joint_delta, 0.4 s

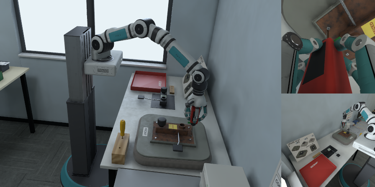R joints 32 58 63 -1 57 -120, 648 -367 234, 1 -2 -100, 2 100 -2, 39, tips 0 -28 146, 26 -7 146, 14 23 145, -14 23 145, -25 -7 146. Torso joints 826. Base. Camera 404 -1528 948, -4 89 -45, 100 8 5

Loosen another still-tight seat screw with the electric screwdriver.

R498506493496508504485t500532480i460511470m479467472r522467471l539512471
